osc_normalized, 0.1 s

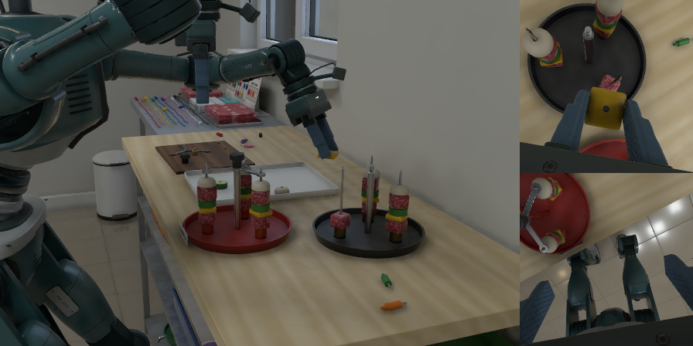R 346 -69 333, 0 0 -100, 0 -100 0, 110. L 595 55 189, 41 -23 -88, -50 -87 -1, 35. Base. Camera 369 -1086 499, 7 95 -30, 100 -7 0

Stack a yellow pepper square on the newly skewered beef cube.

[0.000, 0.000, 0.000, 0.000, 0.000, 0.000, -1.00, 0.014, -0.016, -0.003, 0.000, 0.000, 0.000, 0.43, 0.000, 0.000, 0.000]
